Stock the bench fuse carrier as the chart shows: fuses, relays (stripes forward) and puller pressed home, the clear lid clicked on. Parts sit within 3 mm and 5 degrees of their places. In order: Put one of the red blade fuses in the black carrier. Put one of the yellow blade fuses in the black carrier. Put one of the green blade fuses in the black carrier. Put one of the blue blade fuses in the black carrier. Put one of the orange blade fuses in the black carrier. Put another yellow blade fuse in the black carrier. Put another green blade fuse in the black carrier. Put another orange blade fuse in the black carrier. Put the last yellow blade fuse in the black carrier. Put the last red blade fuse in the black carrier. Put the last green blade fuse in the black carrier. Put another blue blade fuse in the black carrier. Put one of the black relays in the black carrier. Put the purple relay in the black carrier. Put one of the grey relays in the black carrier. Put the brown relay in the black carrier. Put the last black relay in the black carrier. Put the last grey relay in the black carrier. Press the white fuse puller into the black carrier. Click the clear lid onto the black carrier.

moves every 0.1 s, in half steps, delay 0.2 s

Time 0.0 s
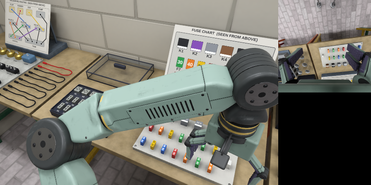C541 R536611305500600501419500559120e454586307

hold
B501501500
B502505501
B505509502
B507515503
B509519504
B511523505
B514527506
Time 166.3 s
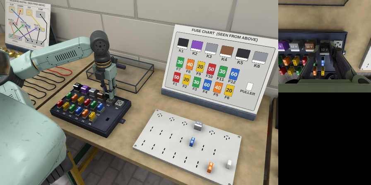C541 R456652420500600500589500455027e372608393

hold
R500504500
R501508498
R501512498
R500514500
R500518500
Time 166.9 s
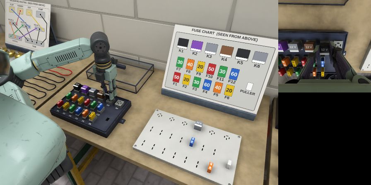C541 R456653420500600500589500455027e372609393

R500522500
R500526500
R500526500
R500524500
hold
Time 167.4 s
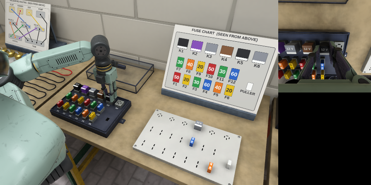C541 R456657420500600501589500455027e371610393

R500510500
R500502500
R500500500
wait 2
R500500500498500499510
R500500500498500499508
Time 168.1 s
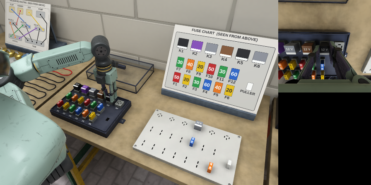C541 R456657420500600500589500455027e371611393

hold
hold
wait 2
R500488500
R503474499
R508460498
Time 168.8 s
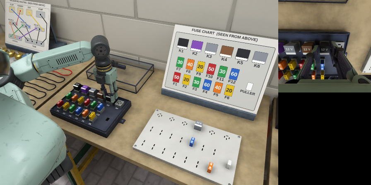C541 R456657420500600500589500455035e371611393

R520454492500500500505
R550460479
R579474467
R598486461
R600494461
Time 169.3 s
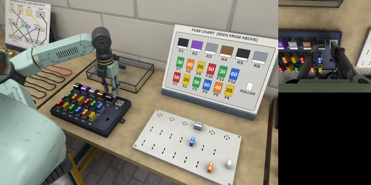C541 R459648419500600500589500455038e376605394

R599498460
R599500460
R600500458e593504534
R600500458e598522537
R599502460e600512526
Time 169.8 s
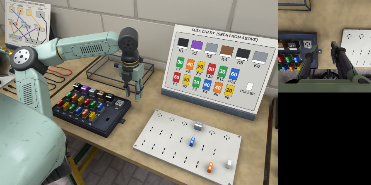C541 R484645409500600500589500455040e397598402

R599502460e599494510
R599500460e601490502
R599500460
R598500461
R599502460
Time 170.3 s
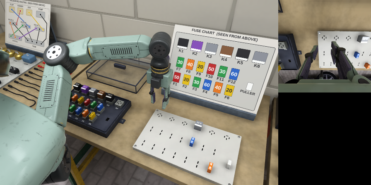C541 R513646396500600500589500455040e424599407

R600506458
R596512460
R584524465
R568536475
R542540484
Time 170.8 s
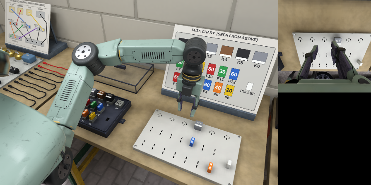C541 R538647385500600499589500455040e451598402

R520538492
R507528499
R502516501
R500506500
hold
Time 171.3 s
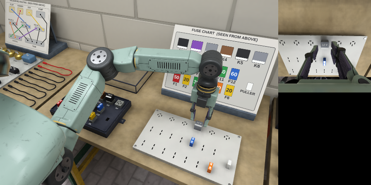C541 R548656381500600500589500455040e460602400

R499502502
hold
hold
hold
R501512498
R499524497
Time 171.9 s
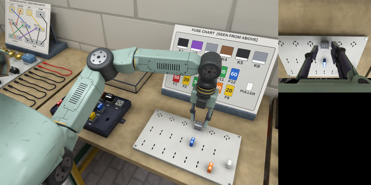C541 R548657381500600500589499455040e460603401

R499532497
R500530500502500501460
R500520500
R500510500
hold
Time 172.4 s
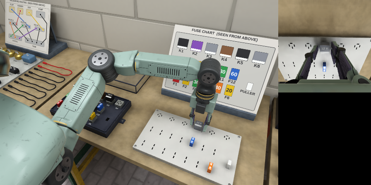C541 R548663381500600500589500455038e460605401

hold
hold
hold
R500490500
R500474500
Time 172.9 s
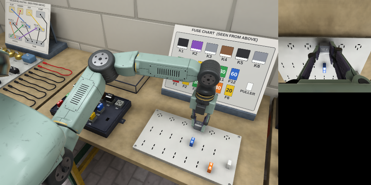C541 R548663381500600500589500455027e460606401

R495446502
R486426504
R462422516
R437430525
R416454535e419484520
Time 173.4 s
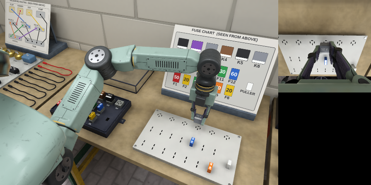C541 R546651382500600500589500455027e459601400

R402474539
R399492541
R399498541
R396500542
R394502541
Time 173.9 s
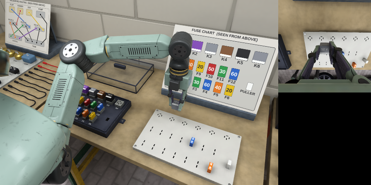C541 R523643391501600501589500455027e437596405

R394502541
R396500542
R399500541
R399502541e407526487
R396504542
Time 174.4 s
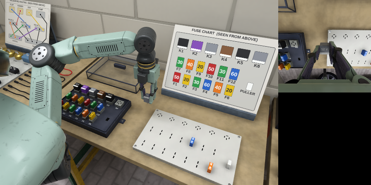C541 R499642401501600501589500455027e410598406

R399510541
R411520534
R428528529
R454534518
R474534511
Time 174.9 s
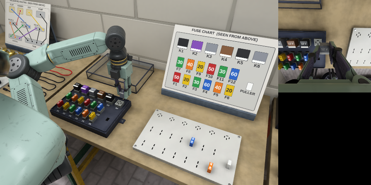C541 R471645413500600500589500455027e386606401

R491526504
R499514502
R500506500
R500504500
hold
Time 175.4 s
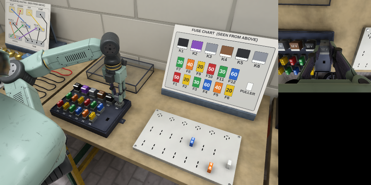C541 R466652415500600500589500455027e380610399

R500500500
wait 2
R500502500
R501506498
R501512498
R500516500
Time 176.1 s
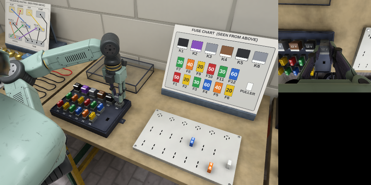C541 R466652415500600500589500455027e380610399

R500520500
R500522500
R500524500
R500526500
R500524500
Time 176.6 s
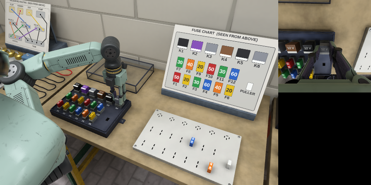C541 R466655415500600501589500455027e379612399

hold
R500510500
R500502500
R500500500
hold
hold
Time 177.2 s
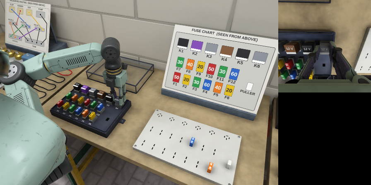C541 R466657415500600501589500455027e379612399

R500500500498500499510
R500500500498500499508
hold
hold
hold
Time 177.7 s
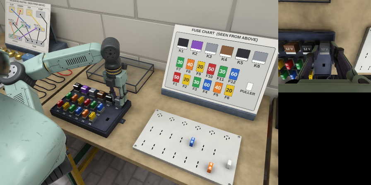C541 R466657415500600500589500455035e379613399

hold
R500486500
R503472499
R512458490
R527454478500500500491
R553462460e552470517
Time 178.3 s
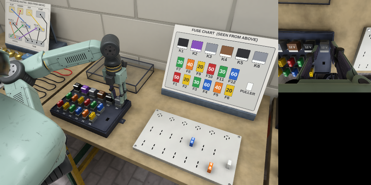C541 R467653414500600500589500455035e379611399

R578476442
R590490433
R592496429
R593500427
R595500428
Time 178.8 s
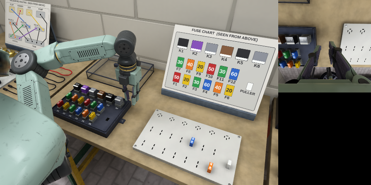C541 R484645401500600500589500455026e393603403

R594500430e608498519
R592500429e614514520
R595502428e615508509
R595502428500500500500e614494495
R592500429e616512494
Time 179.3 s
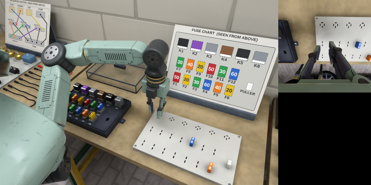C541 R508645382500600500589500455026e420599407

R592500429e616516487
R591502431e607504473
R595500428
R595500428
R594500430
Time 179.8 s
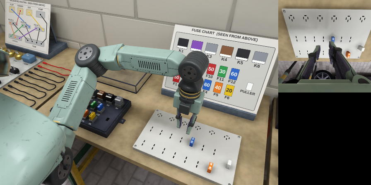C541 R530646365499600500589501455026e451600403

R594504430
R590510433
R582522439
R567534452
R544540469
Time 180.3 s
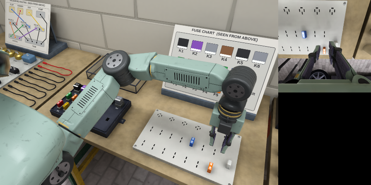C541 R557647344499600500589501455026e477599388

R524540485
R508530498
R502518501
hold
R500502500
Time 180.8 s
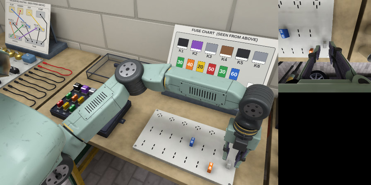C541 R565656338500600500589500455026e487604381

hold
hold
R500512500
R500524500
R500530500
R500526500500500500474
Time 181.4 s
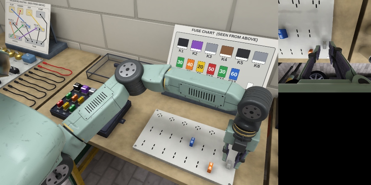C541 R565658338500600500589500455026e486605382

R500518500
R499510502
hold
hold
hold
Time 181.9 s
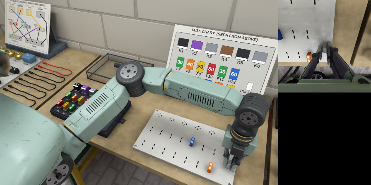C541 R565663338500600500589500455012e487607383

R500488500
R500472500
R495446502
R486426506
R463420519e467468514
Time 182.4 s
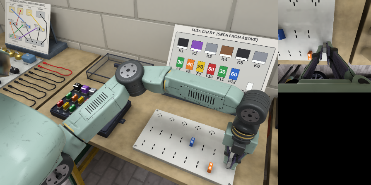C541 R565659338500600500589500455011e486606383

R437432532
R417454542
R405474547
R399490548
R397496549
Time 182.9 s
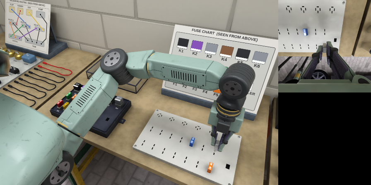C541 R550642345501600500589499455011e475598388

R399500548
R398502550e402512543
R398502550e400518539
R399502548e399518532
R397500549
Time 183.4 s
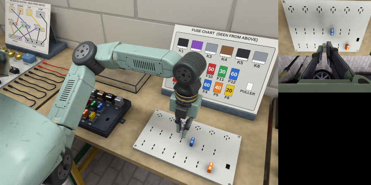C541 R524641359501600500589499455011e449597402

R398500550
R399502548
R399502548
R399502548
R401500549e382512480
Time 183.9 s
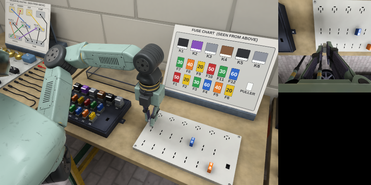C541 R500641371501600500589499455011e421602408

R398500550e376510468
R398502550e378500453
R398510550e375496440
R404518549e386502437
R420532539e411514446
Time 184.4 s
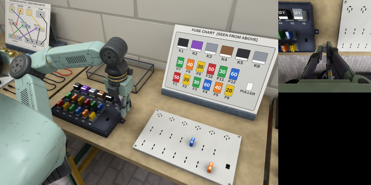C541 R474642384500600500589500455011e390606403

R438544531e427510450
R461546518e454508467
R481540510e476512485
R496528503e492512498
R499516502e496508500
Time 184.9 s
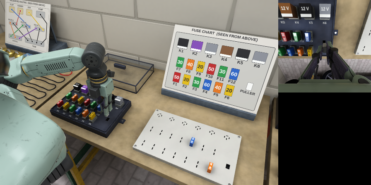C541 R455651393500600500589500455011e367608389

R500506500e497504501
Re497502501
R500502500
hold
hold
hold
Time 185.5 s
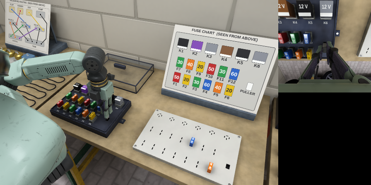C541 R455655394500600500589500455011e366610389

R501504498
R501508498
R501512498
R502514501
R502518501
R500522500
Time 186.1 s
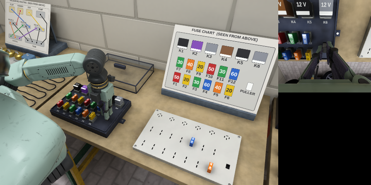C541 R455656393500600500589500455011e366611389

R500524500
R500520500
R500520500
hold
R500512500
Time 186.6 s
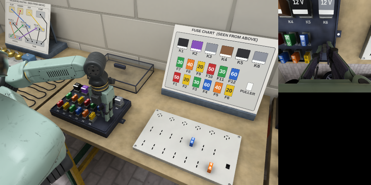C541 R455659393500600500589500455011e366612390

R500502500
R501500498
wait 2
R500500500500502500515
hold
R500500500500500500500
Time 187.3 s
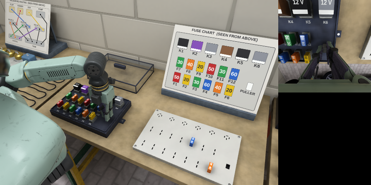C541 R455659394500600500589500455011e366612390

hold
hold
hold
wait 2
R500492500
R500482500
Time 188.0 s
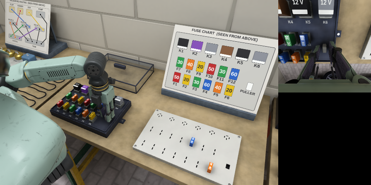C541 R455659393500600500589500454026e366612390

R500466500
R500454500500502500500
R501448507500508500500
R501450519500516500506
R503460545500526500500e515494510
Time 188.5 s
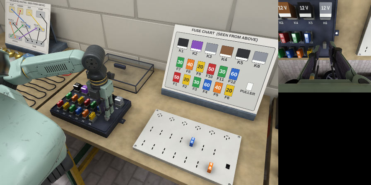C541 R455653394500600500589500454026e367609389

R505472566500534500500e517484507
R507484581500538500500e520492513
R507492585500540500500e523506521
R508498588500540500500e522500518
R505500589503540499500e524492515
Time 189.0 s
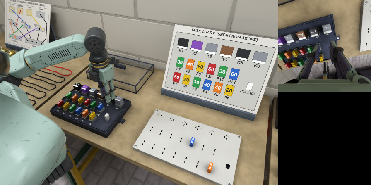C541 R456643406500600500575500434032e371606391

R506500587503538499500
R506500587503540499500
R508502588502540501500e534492518
R506502587503538499500e535484514
R508500588503540499500
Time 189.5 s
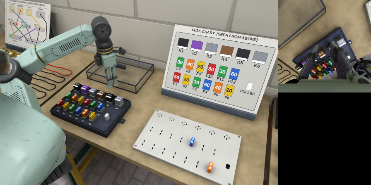C541 R458642431500600499543499410032e378608397

R508502588503540499500
R508502588503540499500
R507502590503540499500
R506502587503538499500
R506502587502538501500
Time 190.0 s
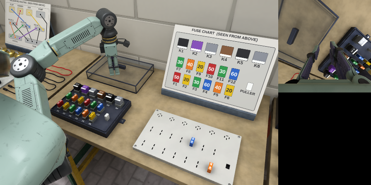C541 R460642454500600499509499400032e389608403

R506506582504538502500
R507508581504540500500
R506512569503540499500
R506514557503538499500
R503520540504532500500
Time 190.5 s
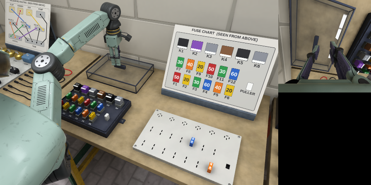C541 R462643475500600499474499404032e406610409

R502522526504524500500
R500518513502512501500
R502512505
hold
R500504500
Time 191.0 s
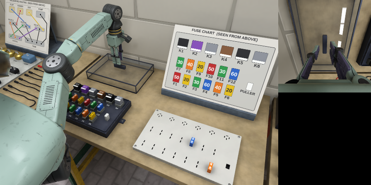C541 R462648483500600500454500411032e414612411

hold
hold
hold
R501508498
R501518498
R499526497
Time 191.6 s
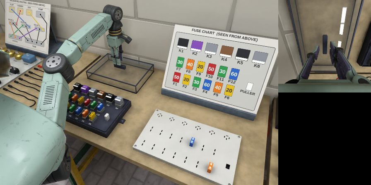C541 R462649483500600500454500411032e414613411

R498528499
R500524500
R502520501500500500468
R500512500
R500506500
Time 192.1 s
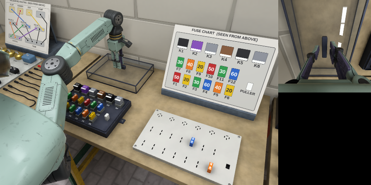C541 R462654483500600500454500411032e412615412

R500502500
hold
hold
hold
hold
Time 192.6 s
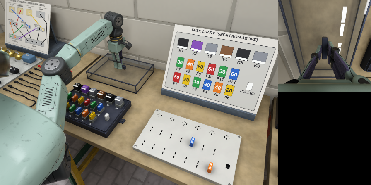C541 R462656483500600500454500411016e411616412

R500492500
R500478500
R500452500
R500430496
R495412484
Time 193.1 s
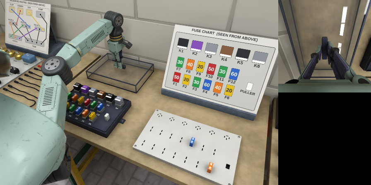C541 R462656483500600500454500411016e412616412

R486410467
R476428444
R466454423
R460476413
R459488408
